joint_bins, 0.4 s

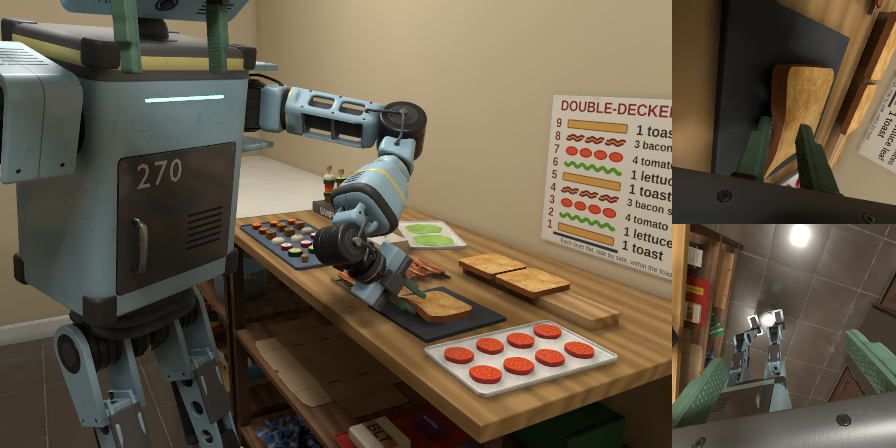R joints -11 141 48 102 -41 92 -135, 359 -240 467, 0 0 -100, 0 -100 0, 110. L joints 93 25 -123 109 50 -105 -114, 418 247 38, 36 67 -65, 31 57 76, 24. Torso joints 508. Base. Camera 854 -691 457, -53 81 -25, 84 54 0

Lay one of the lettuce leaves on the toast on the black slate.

129 128 128 128 128 129 128 255 131 120 131 135 137 120 138 107 127 128 128 128
